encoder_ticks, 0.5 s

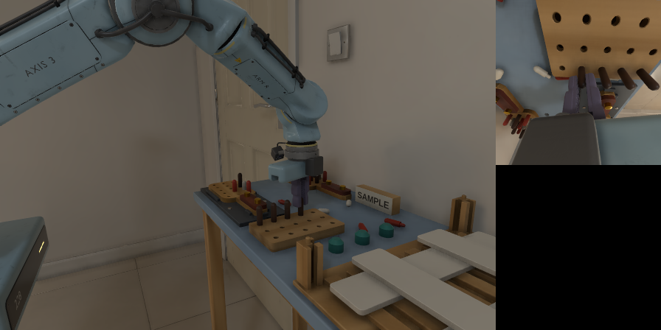R joints 18 58 30 75 -49 66 74, 688 -20 52, 0 -1 -100, -96 -28 0, 10. Torso joints 498. Base. Camera 341 -554 278, 38 90 -23, 92 -40 -4
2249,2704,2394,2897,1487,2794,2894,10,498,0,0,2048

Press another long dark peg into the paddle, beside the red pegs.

2246,2672,2403,2902,1490,2827,2886,0,498,0,0,2048
